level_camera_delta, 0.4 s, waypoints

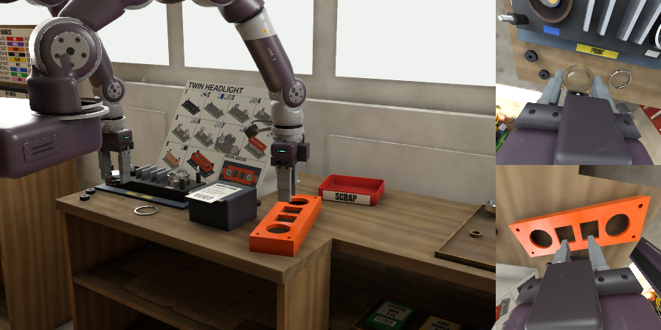R 82 385 1139, 0 100 0, -32 0 -95, 36. L -344 401 1335, 0 100 1, 84 1 -54, 57. Base. Camera 470, 0 27 96, 100 1 0

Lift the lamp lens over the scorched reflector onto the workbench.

R500500500500500500500 L499546487500500499490 B500500500
